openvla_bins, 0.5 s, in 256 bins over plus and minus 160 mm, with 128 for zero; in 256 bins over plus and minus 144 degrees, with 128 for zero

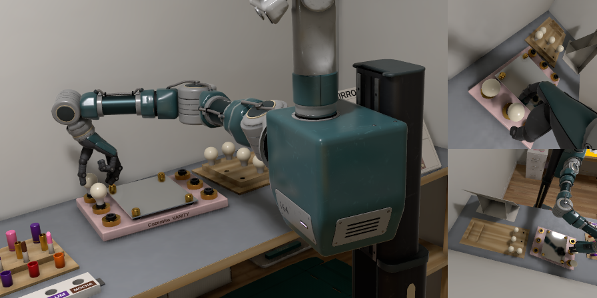R -337 82 1559, -13 98 17, 78 -1 62, 60, tips 15 9 124, 24 84 125, 6 84 125, -10 40 65, -22 39 60. Base. Camera 677, -7 -94 -32

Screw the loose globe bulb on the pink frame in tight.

111 98 148 125 88 114 161 128 128 128 128 128 128 128 128 128 128 128 128 128 128 128 128 128 128
